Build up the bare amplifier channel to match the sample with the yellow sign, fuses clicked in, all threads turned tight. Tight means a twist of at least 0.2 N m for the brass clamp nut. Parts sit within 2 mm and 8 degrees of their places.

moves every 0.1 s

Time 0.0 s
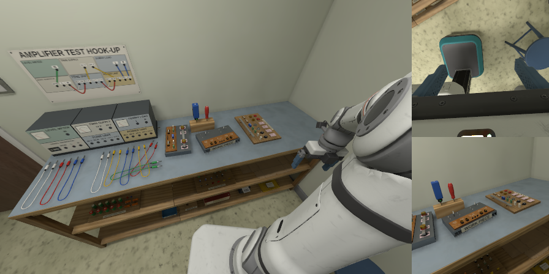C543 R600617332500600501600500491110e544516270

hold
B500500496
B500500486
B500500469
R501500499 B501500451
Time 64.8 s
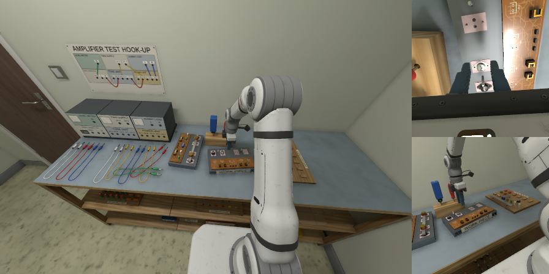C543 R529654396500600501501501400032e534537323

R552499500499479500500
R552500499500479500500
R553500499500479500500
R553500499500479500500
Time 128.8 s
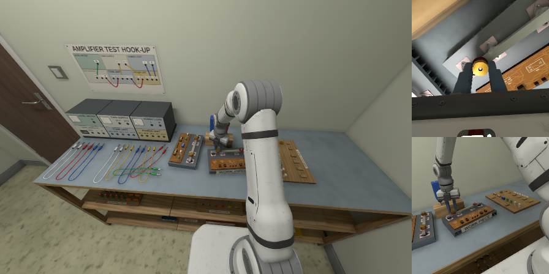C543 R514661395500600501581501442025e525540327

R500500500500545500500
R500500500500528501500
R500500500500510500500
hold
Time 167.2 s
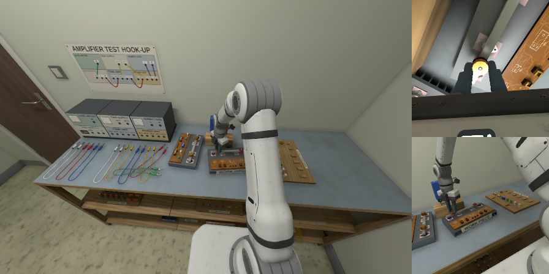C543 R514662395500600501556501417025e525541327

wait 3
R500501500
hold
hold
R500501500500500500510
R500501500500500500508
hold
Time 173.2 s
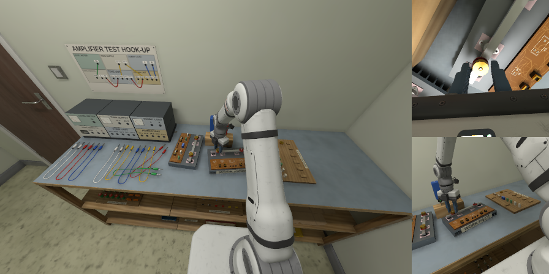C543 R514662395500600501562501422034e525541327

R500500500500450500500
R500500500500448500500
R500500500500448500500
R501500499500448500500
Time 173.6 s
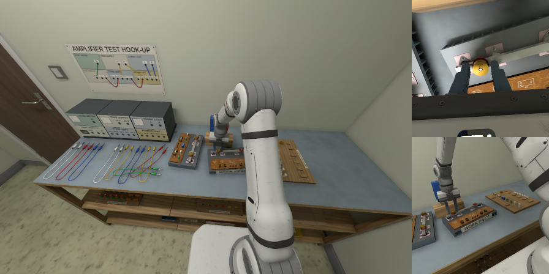C543 R514662395499600501600501495034e525541327

R501500499500448499500
R500500500500453499500
R499500500500472500500
hold
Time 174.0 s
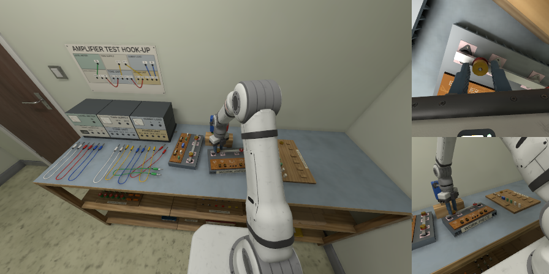C543 R514662395500600501583500555034e525541327

R500499500500499500500
hold
R500500500500500500480
hold
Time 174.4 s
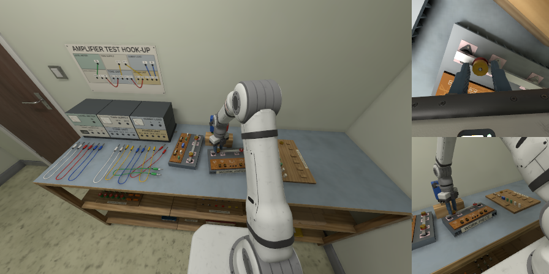C543 R514662395500600501583500556034e525541327

hold
hold
hold
hold
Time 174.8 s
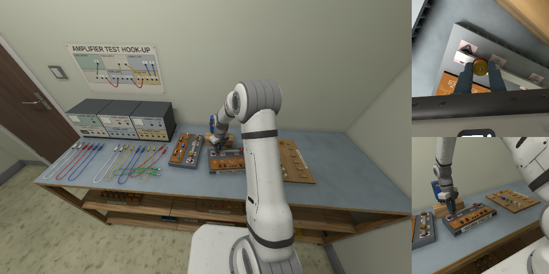C543 R514662395500600501583500556024e525541327

R500500500500506500500
R500500500500527500500
R500500500500542500500
R500500500500529500500
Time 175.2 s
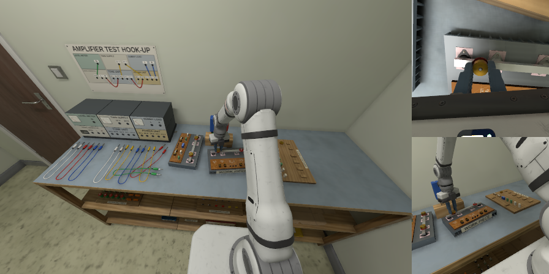C543 R514662395500600501598500519024e525541327

R500500500500510500500
hold
hold
R500500500500521500500
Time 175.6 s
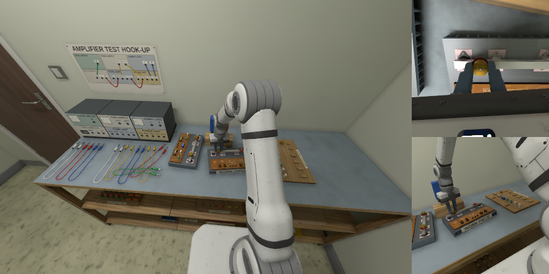C543 R514662395500600501599500512024e525541327

R500500500500542500500
R500500500500549500500
R500500500500549500500
R500500500500549500500
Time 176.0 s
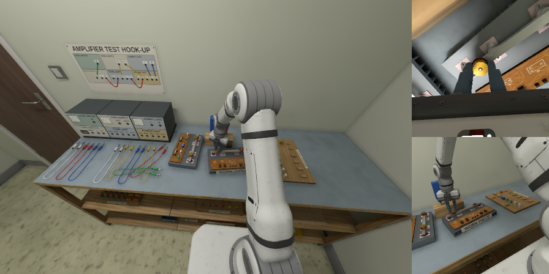C543 R514662395500600501587501450024e525541327

R500500500500546500500
R500500500500530500500
hold
hold
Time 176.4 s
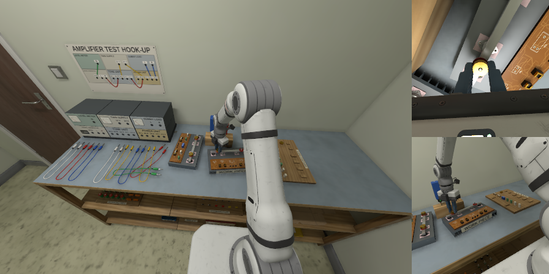C543 R514662395500600501557501418024e525541327

hold
R500500500500501500510
hold
hold
hold
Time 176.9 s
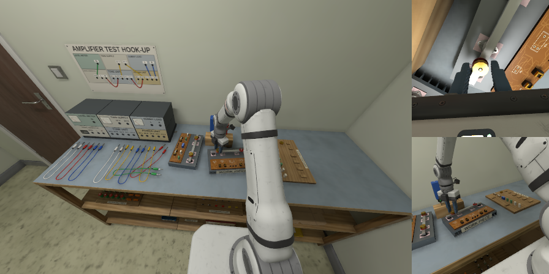C543 R514662395500600501556501417034e525541327

R500499500500488500500
R500499500500467500500
R500500500500453500500
R500500500500449500500
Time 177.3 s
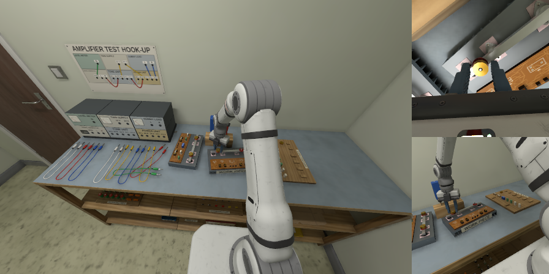C543 R514662395500600501590501456034e525541327

R500500499500448500500
R500499499500448500500
R500499500500448500500
R500500500500448500500
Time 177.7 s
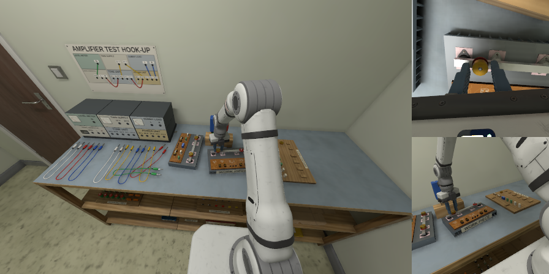C543 R514662395500600501594500533034e525541327

R500500500500460500500
R500500500500481500500
hold
hold
hold
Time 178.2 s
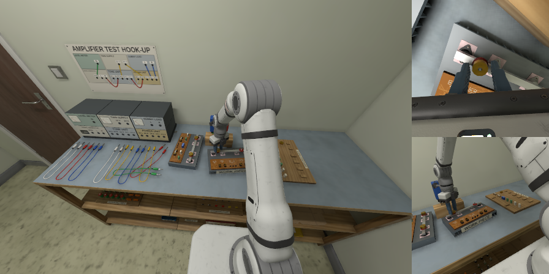C543 R514662395499600501582500557034e525541327

R500500500500500500480
hold
hold
hold
hold
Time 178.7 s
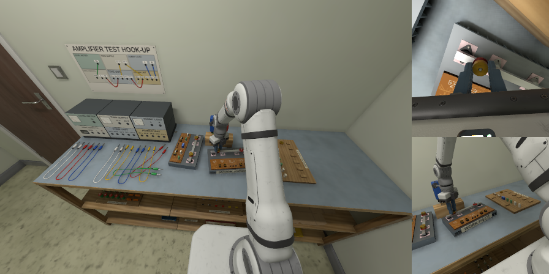C543 R514662395499600501582500557024e525541327

hold
R501499500500513500500
R501499500500536500500
R500499500500540500500
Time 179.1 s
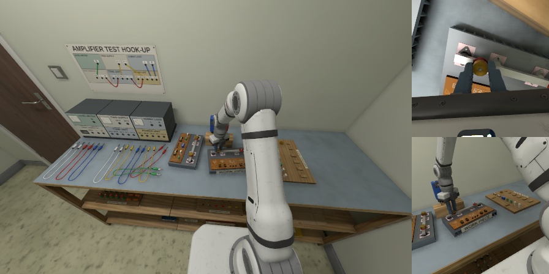C543 R514662395499600501594500535024e525541327

R500499500500522500500
R500499500500507500500
hold
hold
hold
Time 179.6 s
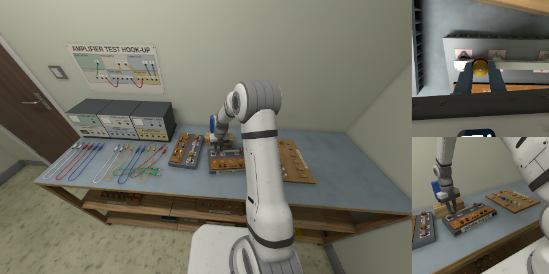C543 R514662395500600501599500517024e525541327

hold
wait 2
R500499499500522500500
R500499499500543500500
R500499500500551500500
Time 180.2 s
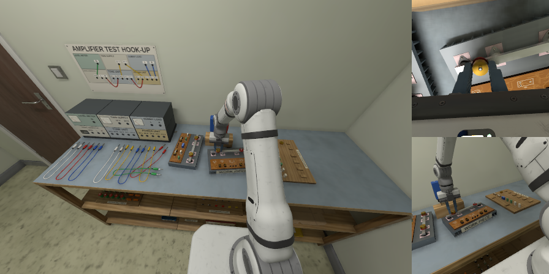C543 R514662395500600501597501477026e525541327

R500499500500551500500
R500499500500551500500
R500499500500548500500
R500499500500530500500
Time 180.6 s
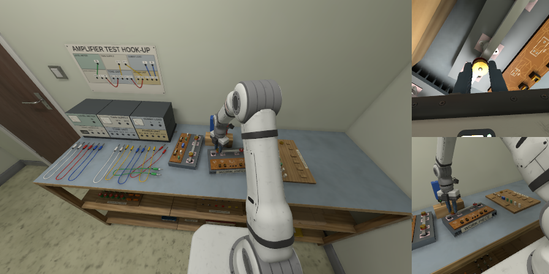C543 R514662395500600501559501419026e525541327

R500500500500511500500
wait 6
R500501500
hold
hold
R500501500500500500510
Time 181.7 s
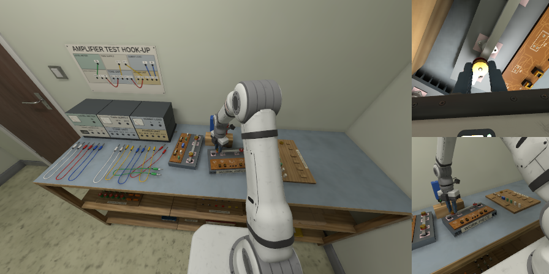C543 R514662395500600501556501417025e525541327

R500501500500500500509
hold
hold
hold
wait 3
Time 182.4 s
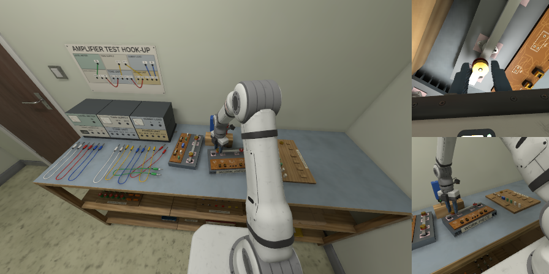C543 R514662395500600501556501417034e525541327

R500493500
R501485500500499500503
R508480500500496500500
R519480500500491500500
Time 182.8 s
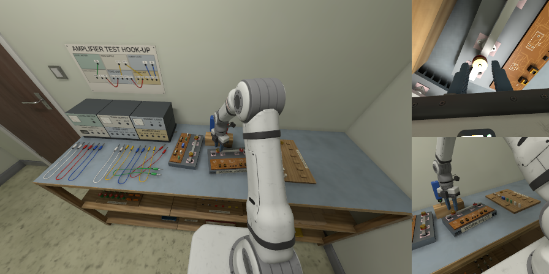C543 R515658395500600501557501418036e526539325

R535487500500483500500
R547495500500476500500
R553500501500474500500
R553501503500473500500
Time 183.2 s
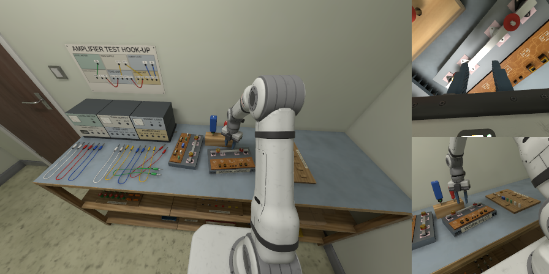C543 R534654396499600501581501441037e535537323

R553500505500473500500
R552500508499473500500
R552500511499473500500
R552500514500473499500
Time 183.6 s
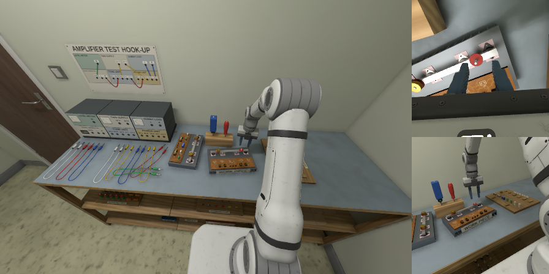C543 R557654399499600500597501478037e546540326

R551500515501473499500
R550500515500473500500
R551500516500473500500
R551501517500473500500
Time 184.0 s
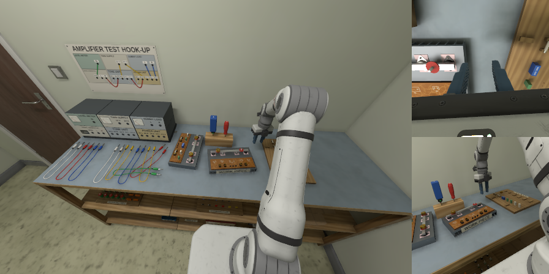C543 R580654406499600500598501519037e557546330

R551500516501473499500
R551500516501473499500
R550500516500473500500
R550501517500473500500
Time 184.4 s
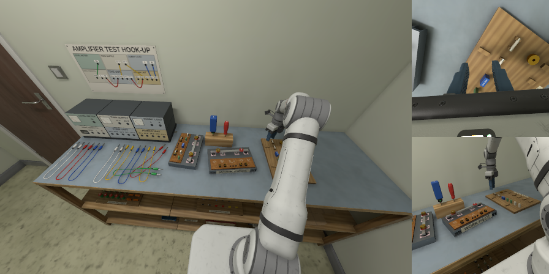C543 R602654413499600499583501556037e569557336

R551501517501474500500
R550502516501474500500
R545512514501476499500
R536523511500481499500
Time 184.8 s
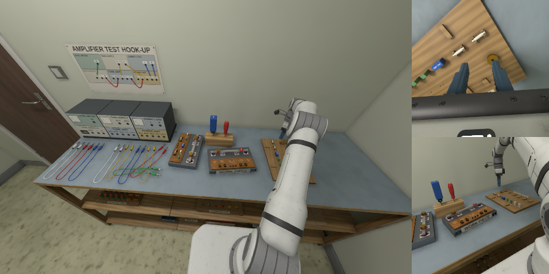C543 R621654419499600500558501581037e580575341

R521525507500489499500
R508522503501496500500
R501513501501499500500
R500506500
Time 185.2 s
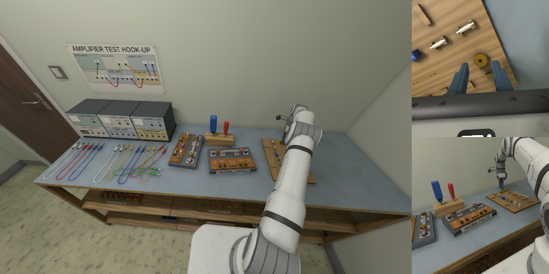C543 R629665422499600500546500589037e584585344

hold
hold
hold
hold
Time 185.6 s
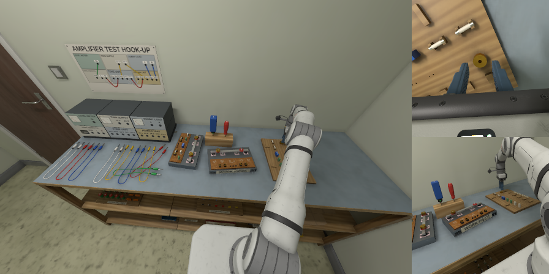C543 R629665422500600500546500589037e584585344

R499505500
R499510499
R500513499
R500513499
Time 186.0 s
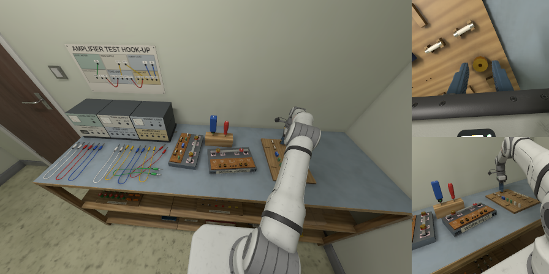C543 R629670422500600500546500589037e584587344

R500511500501500499500
R500507500
R500502500
R500501500
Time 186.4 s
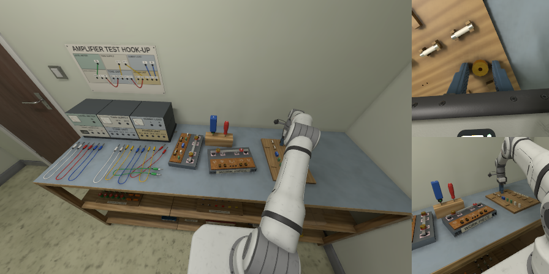C543 R629673422501600501546499589037e584587344

R500500500500500500476
hold
hold
hold
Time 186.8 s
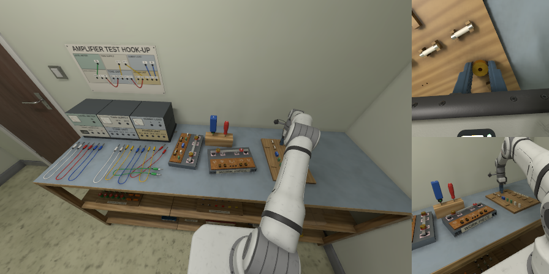C543 R629673422501600501546499589024e584587344

hold
hold
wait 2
R500494500
R500486500
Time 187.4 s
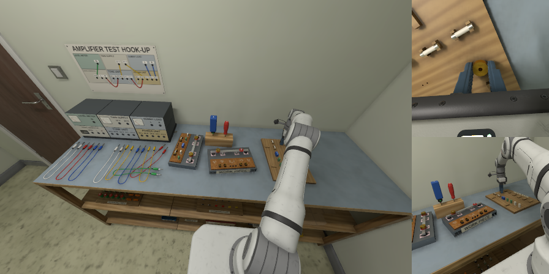C543 R629672422500600501546499589024e584587344

R500474500
R497465499500499500500
R486463495500491501500
R472468490499482501500
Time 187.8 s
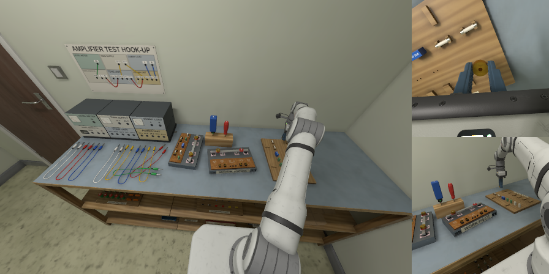C543 R626659421500600501541499591024e582578342

R459480487499474500500
R451493485500469500500
R448499484500468500500
R448499483500468500500
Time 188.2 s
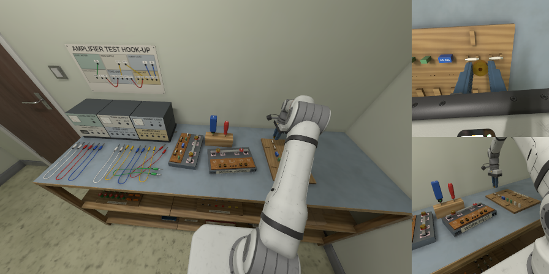C543 R607654415500600501499499600024e570559336

R448499483500467500500
R449499483499467501500
R449499484499467501500
R449499484500467500500
